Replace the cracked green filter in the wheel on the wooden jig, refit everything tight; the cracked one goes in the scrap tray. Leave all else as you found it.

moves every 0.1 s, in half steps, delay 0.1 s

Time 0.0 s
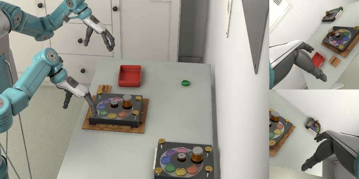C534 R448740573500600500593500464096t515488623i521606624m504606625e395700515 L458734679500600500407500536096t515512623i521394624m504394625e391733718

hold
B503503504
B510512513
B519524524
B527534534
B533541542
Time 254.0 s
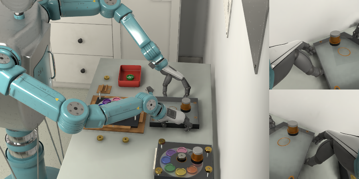C534 R537779597508591541598500481070t513504624i523589626m506589625e447726545 L541779648501591458400500498070t513496624i523411625m506411625e470700710

Rt504500500 Lt504499501i502500501e500512500
R500502514t505500500i502500500 L496502486
Rt506500500i503500500 Lt506500501i503500501
Rt507500500 Lt507500500i504501500
Ri504500500 Lt506501500i503500500
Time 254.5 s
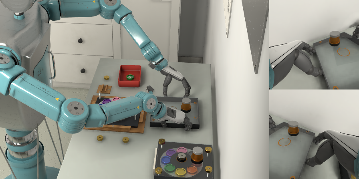C534 R537779597508591541598500481070t512505624i522590625m506589625e447726545 L542779647501591459400500498070t512495624i522410626m506411625e470702711

R500496514t508500501 L496498486t504496500i502502500m500502500
R500486514t509499501 L496488486t504491500i501505500m500505499
R500468514 L496470486t504493500i501504500m500503500
R500450514t509499500i503499500 L496450486t504497500
R498452514i503499500 L496450486t504500501m500498501
R498472512t509499500 Lt505501500i503503500m500498500
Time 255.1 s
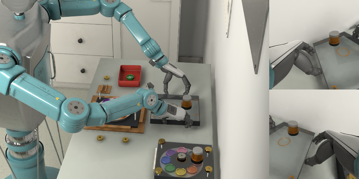C534 R538774597508591541598500481070t513505624i523590625m506589625e447724544 L542774647501591459400500497064t510491624i521410625m506414625e470699712

Ri503499500 L496490486t505502501
Li503501501m500499500
R500496514t509500500
Lt505502500i503501500m500499500
hold
hold
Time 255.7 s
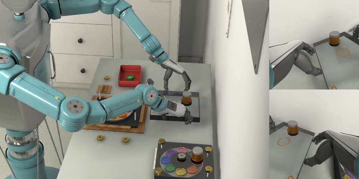C534 R537771597508591541598500481071t515504624i524589625m506589625e447723543 L542771647501591459400500497065t510492624i521411626m506412625e470697713

Ri503500501
R498496514t509501501
R500486516 L494486485e501488494
R498472516i502500500 L494472483e499478496
R488450518t506500500i501502500m500499500 L486448482e495466509
R472436518t502505500i500499500m500497500 L470438484e491460521
R446444517t502509500i500497500m500495500 L442446485e486462534
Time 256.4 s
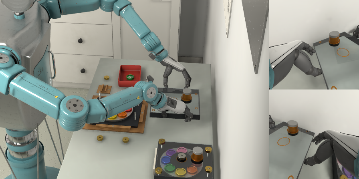C534 R537768597508591540598500480070t514504625i524589626m506589625e447721542 L541768647501591459400500497066t509492624i521410625m506411625e469693714

R417466517t503511500i501495500m500495500 L416466486e481474545
R399486515502500500500t504508500m500498500e460502443 L400484487496506501500e478490551
R395494515t504503500m500501500e459504447 L396492489e480498547
R395498515t504499500i502497500m500502500e460508453 L394498489498506500500e481502541
R395500515504498501500t504497500m500502500e460510459 L396498489498506500500e482504535
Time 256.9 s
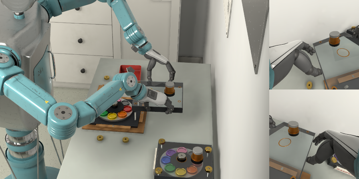C534 R519758598509591540598499479060t511512624i521589626m506584625e439719529 L524759647501591459400500498067t510493624i521411625m506411625e464687726

R393500516t505497500i503498500m500502500e461508463 L396498489e484506530
R393498516502498500500t505496500i503499500m500502500 L394498489496506502500e485506528
R393498516502498500500 L394498489e489508522
R397500515 L398500489498506502500e494510513
R411512513504498501500t505497501i504500500m500501500 L412510489498506500500e499518506
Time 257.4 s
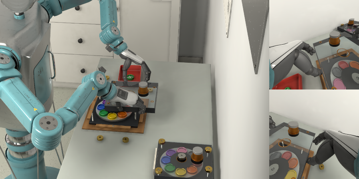C534 R490758598511591540597499477063t510509624i520588625m506588625e429721519 L496759647501591459400501499067t509493624i521411625m506411625e460689734

R431524513t505496501 L430522489e504522499
R459534513502496502500 L459534491
R483538512 L481538490
R496532513 L493534489
R498522512 L497524488
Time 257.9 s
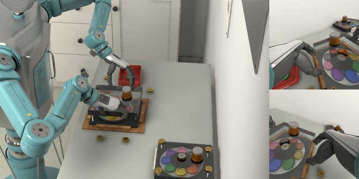C534 R476765598510591540597500476065t510509624i520588625m506588625e422725516 L482765647501591459400501500067t509493624i521411625m506411625e460695735

R498510512
L495502491
hold
hold
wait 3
R500502514 L495502491498504502500
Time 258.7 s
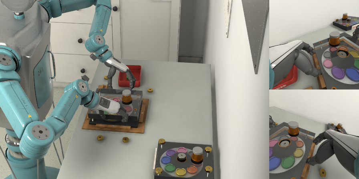C534 R476768598510591540597500476065t510509624i520588625m506588625e422727516 L482768647501591459400501500067t509493624i521411625m506411625e460698735

R500506516504496501500 L495504493499504504500
R500508516 L495506493
R500506514 L495506491
R498506512 L495508491
R498506512 L495506489
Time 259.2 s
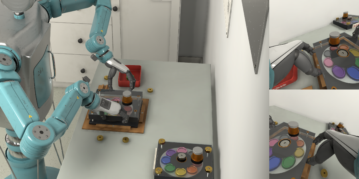C534 R477770599509591541597501477065t510508624i520588625m506588625e422727516 L482770648499591459400499500067t509493624i521411625m506411625e460698735

R498506512 L495506489
R498506512 L495506489
hold
hold
hold
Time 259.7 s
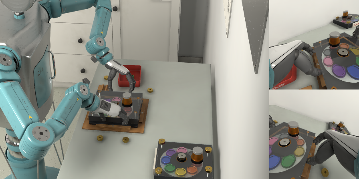C534 R476772599509591541597501477065t510508624i520588625m506588625e421728516 L482772648499591459400499500067t509493624i521411625m506411625e460700735

R500504512 L497504488
R500508512 L497510488
R498512512 L495512489e507504489
R498510512 L495510491
R498506512 L495508491
R498502514
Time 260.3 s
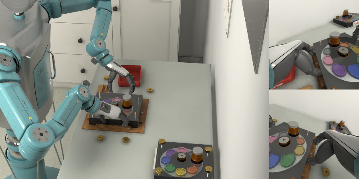C534 R477774599509591541597501476065t510508624i520588625m506588625e421730517 L482774648499591459400499500067t509493624i521411625m506411625e460701734

R498502512 L495502489
hold
hold
R496500502t505497500i502501500m500501500 L496500499t506502501i502500501
R495500493t505496500i502502500m500502500 L497500510t506503501i502499501m500499500
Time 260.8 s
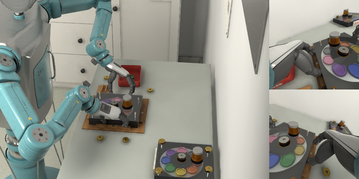C534 R477775599509591541597501477065t510508624i520588625m506588625e420730517 L482775648499591459400499500067t509493624i521411625m506411625e460701734

R496500484t504495500i502503500m500502500 L500500516t505505500m500498500
R497498480500498500500t503496500i502502500m500502500 L501500520500500500500t503504500i502499500m500497500
R498490486t501497500 L502492514m500498500
R499482494500496500500t500503500i501496500m500497500 L503482506500502500500t500497500i501501500m500503500
R498482498495486495500t500509500i500490500m500491500 L508472503505512495500t500490500i500507500m500510500
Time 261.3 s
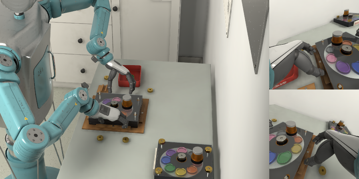C534 R476773596508590542598501479073t515503624i524591625m506591625e417728514 L482774651499591458400499502073t515497624i524409626m506409625e457701738

R498484496491470489500t500512500i500486500m500488500e492472485 L517470506511526489500t500488500i500511500m500512500
R493484495484450482500t500511500i500487500m500488500e485460476 L534470512516542484500t500489500i500511500m500512500e484464518
R491482493481434478500t500510500i500490500m500489500e478454472 L551472518520554481500t500490500i500511500m500511500e481466523
R487486490479426476500t500508500i500496500m500495500e476450471 L566480524522562479500t500492500i500505500m500505500e484468516
R486488484481428478500t500502500i500497500m500496500 L572490527522562481500t500498500i500506500m500504500e494466503
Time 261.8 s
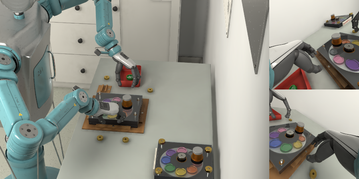C534 R474769594506594533597487519040t515518625i524573625m506574625e414720509 L490766655498596471407509535042t515482624i524424626m506426625e454693742

R486492482484440484500t500503500 L561498522518552486500t500497500e508466483
R486494486489454489500t500502499m500498499 L546502514513540490500i500503499e516460470
R486498488489462493500t500502500m500499500 L536508514511532495500t501489498i499506499m500506499e521452459
R488500487489466493500t500503500m500498500e500480498 L534510514511530495500t500499500i500500499m501500500e525442442
R491502489491470495500t500499500i500501500m500501500e504472498 L532508512511526495500i500499500m500499500e518460451
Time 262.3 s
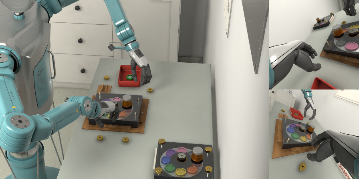C534 R470768590504597523576482563034t515522624i524571625m506571625e411709505 L504767660498599485429510570028t516474624i523431625m506431625e456683737

R491502491494476497500t500499500i500500501m500501500e504480499 L525506509507520495500e513494478
R493502495496478497500t500499500m500501500e502482498 L517508504506518497500e507530509
R493504495496480497500 L512510502506518499500e499554524
R495504493496480497500 L511510505506516499500
R493504493494480499500i500500499 L513510506506516497500
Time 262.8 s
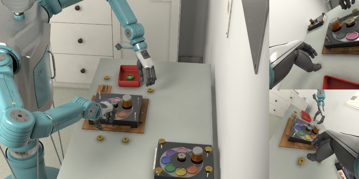C534 R468768588503598519560483578035t515522624i524571626m506572625e411704504 L509769662499600492443506582034t515477624i524429625m506429625e459683733

R493502493494482497500 L513508506506516497500
R493502495496482497500 L513508506506516499500
R491508493492466497500 L515514504508520499500
R488514487485444496500 L517522504510526499500
R488516487483428496500 L513522504508524499500
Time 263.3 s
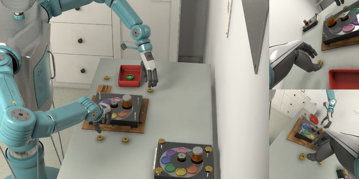C534 R466770585502599513539487591035t515522624i524571625m506572625e412704505 L513772664500600498457502590034t515477624i524429625m506429625e460693734

R489516491483422496500 L506512501
R491516495486428498500
R494516497488444500500e546504528
R498510498492464501500e533498520
hold
